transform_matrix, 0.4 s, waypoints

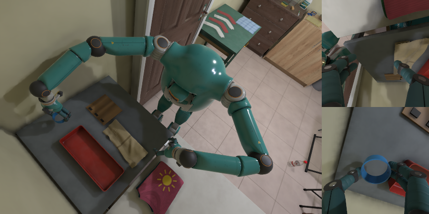R 627 -452 79, 7 3 -100, -40 92 0, 57, tips 0 -37 145, 12 37 146, -12 37 146. L 417 94 107, -21 -45 -87, 91 -41 -1, 86, tips 0 52 146, 12 -51 147, -12 -50 147. Base. Camera 692 68 924, -49 -13 -86, -56 81 20
right matrix: -0.914 -0.399 0.073 0.627 -0.398 0.917 0.031 -0.452 -0.079 -0.001 -0.997 0.079; gripper: 0.057; thumb: 0.000 -0.037 0.145; index: 0.012 0.037 0.146; middle: -0.012 0.037 0.146
left matrix: 0.348 0.914 -0.210 0.417 0.796 -0.406 -0.448 0.094 -0.495 -0.012 -0.869 0.107; gripper: 0.086; thumb: 0.000 0.052 0.146; index: 0.012 -0.051 0.147; middle: -0.012 -0.050 0.147
base: 0.000 0.000 0.000

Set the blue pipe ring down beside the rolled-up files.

right matrix: -0.788 -0.614 0.054 0.600 -0.611 0.789 0.057 -0.307 -0.077 0.012 -0.997 0.106; gripper: 0.043; thumb: 0.000 -0.029 0.144; index: 0.012 0.030 0.146; middle: -0.012 0.030 0.146
left matrix: 0.348 0.914 -0.210 0.418 0.797 -0.406 -0.448 0.094 -0.495 -0.012 -0.869 0.107; middle: -0.012 -0.051 0.147
